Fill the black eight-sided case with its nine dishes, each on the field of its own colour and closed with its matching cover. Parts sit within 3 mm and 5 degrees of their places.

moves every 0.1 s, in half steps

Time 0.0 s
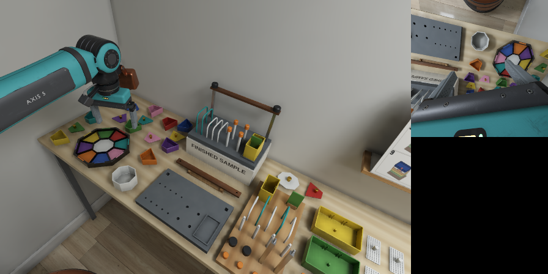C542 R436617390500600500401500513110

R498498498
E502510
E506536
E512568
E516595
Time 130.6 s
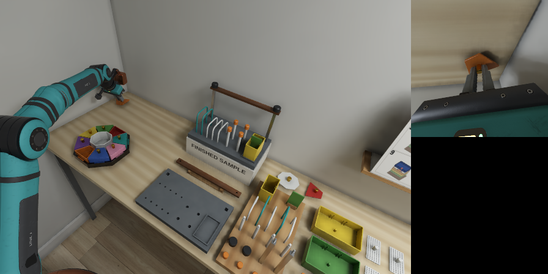C542 R390681521514590541405500532013

R493410422500446500500
R490398392501424502500
R487404372500408502500
R487432361500400502500
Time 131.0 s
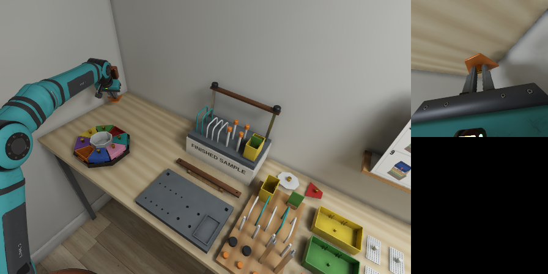C542 R388666503495590543401500488013

R486460355500396502500
R486484353500396502500
R488494351499396502500
R488498347499396502500
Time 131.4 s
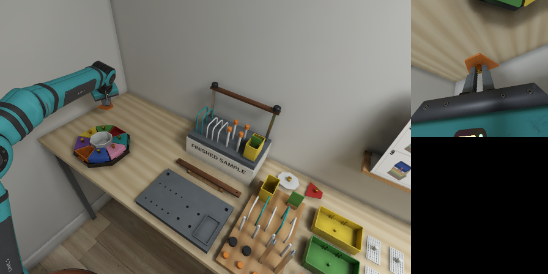C542 R386663478471590533425501433013

R488498347499396502500
R490498346499396501500
R491498345497396500500
R494498344497396499500
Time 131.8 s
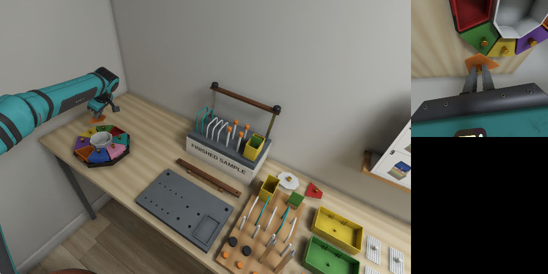C542 R384663452458590511477501403013

R496498344497396499500
R497498344496396501500
R499498346496396500500
R501500359496404499500
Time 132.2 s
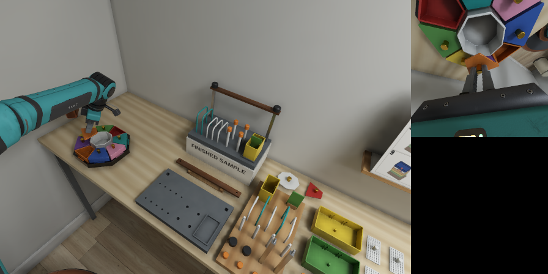C542 R384663427459590485536501407013

R502500377496416499500
R502508410496440498500
R502514444498462499500
R502514474
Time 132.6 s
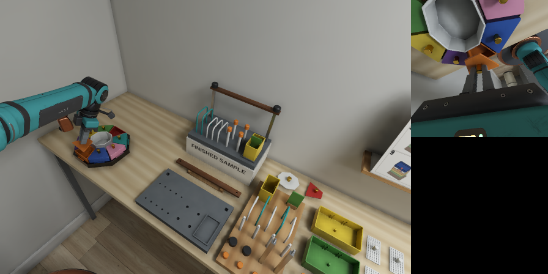C542 R384664412467590472565501424013

hold
hold
R500498497
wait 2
R499508499
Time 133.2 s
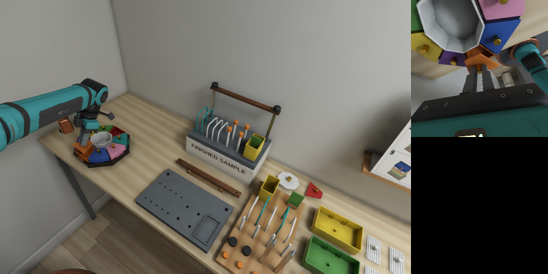C542 R384665412467590471566500425013

R499518499
R499528499
R499530499
R500528497
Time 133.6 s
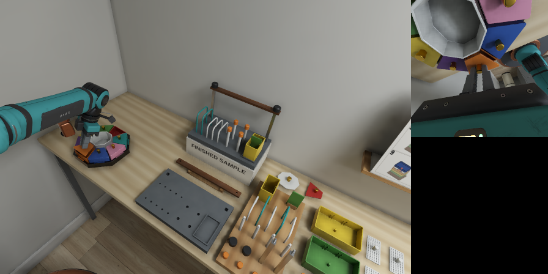C542 R384670412467590471566500425013

R500524497
R500516497
R500512500
hold
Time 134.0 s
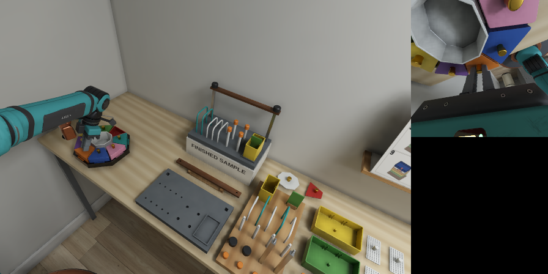C542 R384673412467590471566500425013

R499504499
hold
R500500497
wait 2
R500500497500498500514
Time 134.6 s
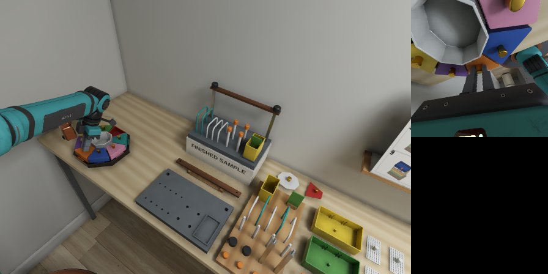C542 R384674412467590471566500425014

hold
hold
R499498499500500500500
R499492499
R500482497
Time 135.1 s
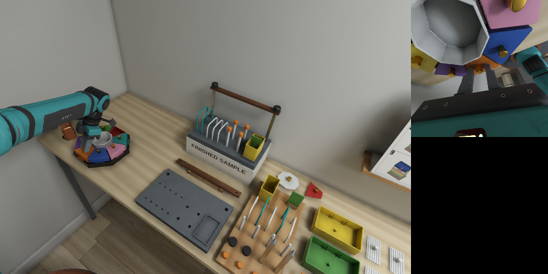C542 R384674412467590471567500426027

R508456497500502500500
R521426497501506499500
R549402496503512497500
R583388490505518494500
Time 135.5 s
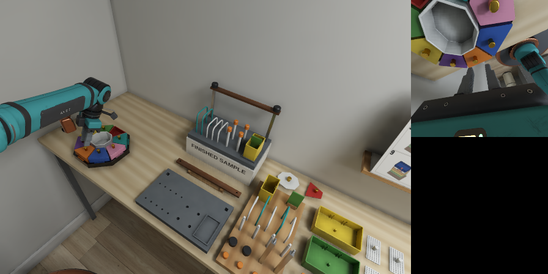C542 R389661411467590473564500423027

R615384488506524492500
R639382486506530489500
R651384485506532489500
R655382484505534489500
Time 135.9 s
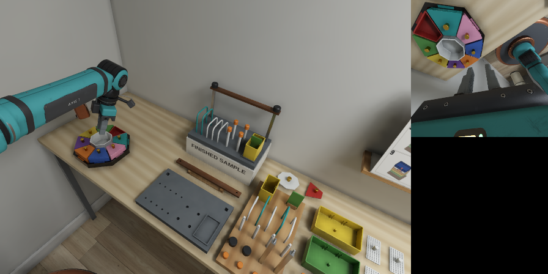C542 R412642409468593482549500413027

R655382484504534489500
R656384484505534487500
R656396483504534486500
R657414482503534486500
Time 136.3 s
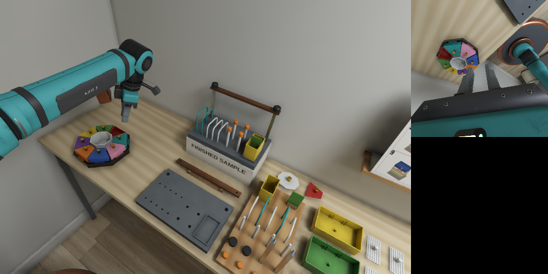C542 R439623407472595491531500405027

R657442483503534486500
R658468482502534486500
R659488483501534486500
R658498484501534486500
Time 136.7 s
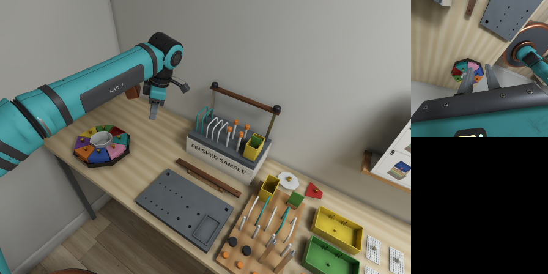C542 R466617404477597497511500401027

R658500484500534486500
R656500482501534486500
R657500482501534484500
R658502480500534484500
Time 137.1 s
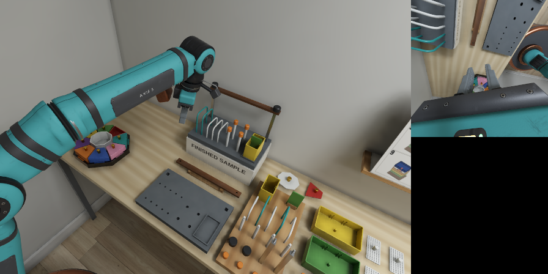C542 R493617401485599501491500400027

R657502482497534484500
R657502482496532486500
R657502482496534487500
R657500480497534486500
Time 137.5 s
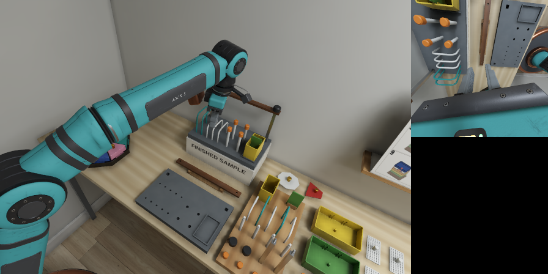C542 R520618398492600502472499404027

R650500481496532486500
R635500481496528489500
R606500486496522491500
R571500489497516493500
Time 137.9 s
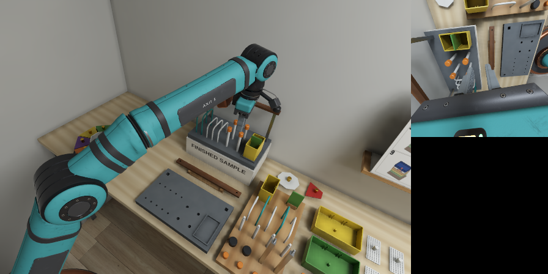C542 R542618396498600500457500410027

R537498494
R513496496
hold
hold
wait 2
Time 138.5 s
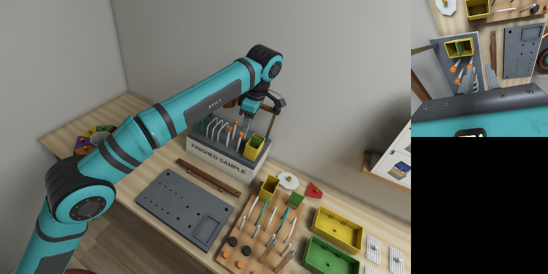C542 R545618395500600500455500411027

hold
R496496497
R495496498
hold
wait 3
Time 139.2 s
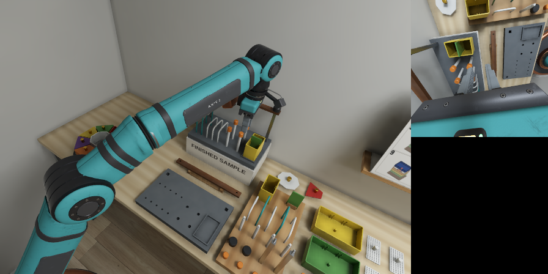C542 R545618395500600500455500411027

B499497500
B495489500
B489478500
B484466500
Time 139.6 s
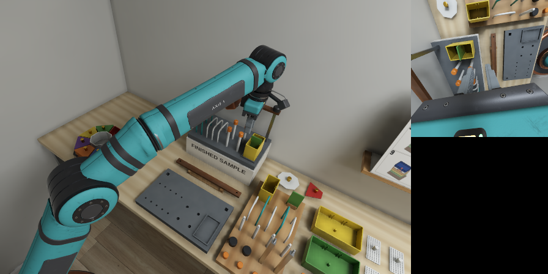C542 R549618393500600500455500411027

B480456500
B476449500
B474445500
B473443500
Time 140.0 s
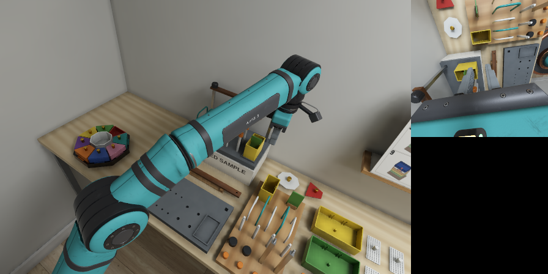C542 R569618380500600500455500411027

B474444500
B475448500
B478454500
R495496498 B482462500
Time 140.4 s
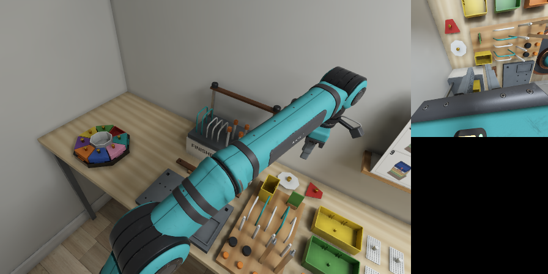C542 R590618367500600500455500411027

B488472500
B493484500
hold
hold
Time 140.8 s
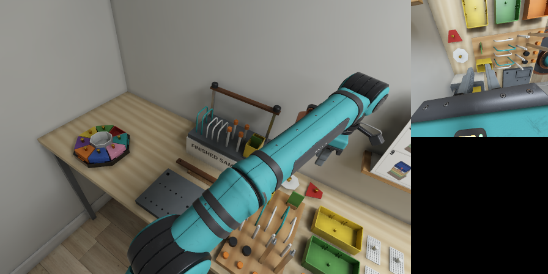C542 R598618362500600500455500411027

hold
hold
hold
hold
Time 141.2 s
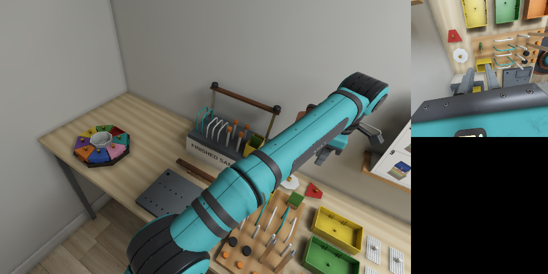C542 R597618362500600500455500411027

hold
R500504500
R506518504
R521544510500498496500
R533568517499494494500
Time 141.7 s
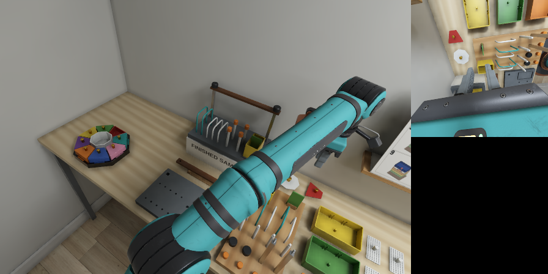C542 R600623363501600500455500411027

R548588525496492493500
R557598530496492491503
R562604532496492491500
R563604532498492490500
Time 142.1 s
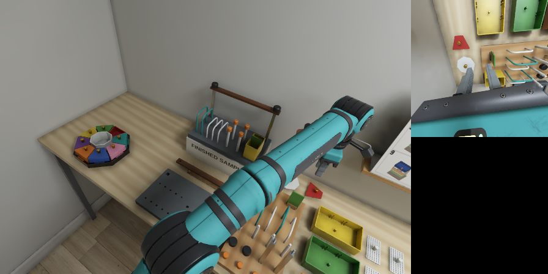C542 R610640369505600497460500409030

R563602533497492488500
R565602533497490488504
R564602534495490489500
R563602533496492491500
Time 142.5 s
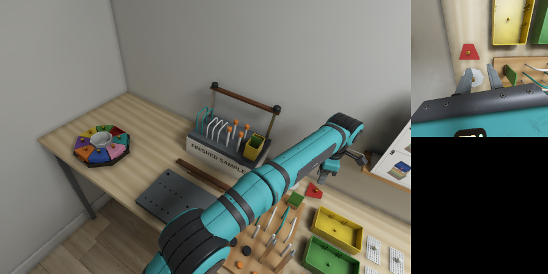C542 R621658375512599495465500407034

R557600531496492491500
R550592526499492492500
R535570519500494494500
R499496496501500502500
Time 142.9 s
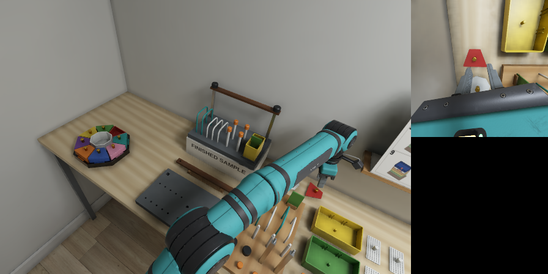C542 R625666377515599494466500406034

hold
hold
hold
hold
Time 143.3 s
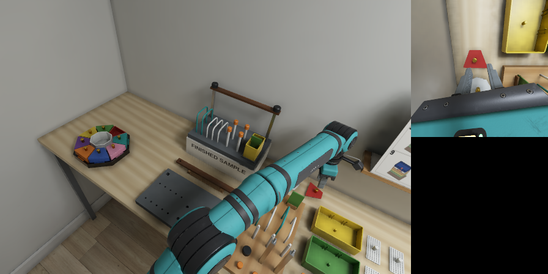C542 R626667377515599494466500406034

R497496499500498500503
R497496499501496497500
R500498500501490496500
R503502501499486492500
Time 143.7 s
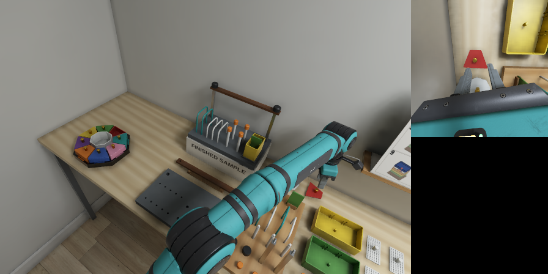C542 R626667377517598495469500405037

R505508503498480488500
R508514504495478485500
R510516506498474484500
R510516506498474484500
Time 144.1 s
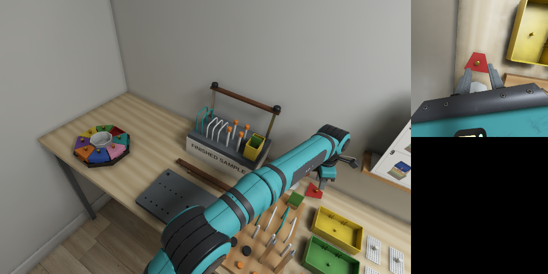C542 R628670378525597496482500402037

R509516506499476484500
R509516505498480486500
R509518505499486490500
R506516503499492494500
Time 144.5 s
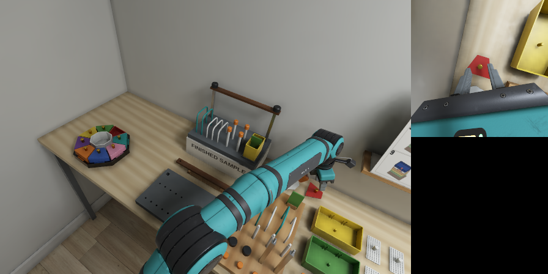C542 R630673379532595498493500400037

R504510502
R500504500500498498500
hold
hold
